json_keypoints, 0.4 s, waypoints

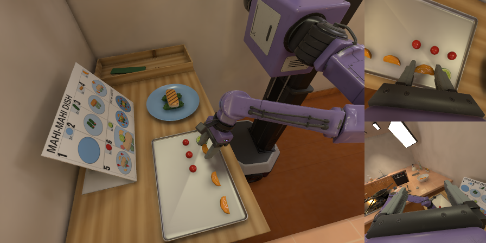R 371 79 554, 22 97 -7, 97 -23 -10, 94. L 428 391 57, 38 9 -92, 24 -97 0, 49. Camera 508 701 593, -1 -64 -77, -99 10 -7
{"right": {"points": [344.1, -38.1, 562.5, 315.3, 91.6, 559.9, 425.7, 65.7, 548.3]}, "left": {"points": [382.6, 380.3, 167.5, 436.4, 357.7, 57.2, 420.2, 424.6, 57.1]}}

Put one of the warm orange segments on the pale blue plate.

{"right": {"points": [344.6, -38.6, 562.3, 315.9, 91.1, 559.8, 426.3, 65.2, 548.2]}, "left": {"points": [449.6, 242.7, 203.4, 486.6, 198.3, 93.1, 503.8, 262.5, 93.0]}}
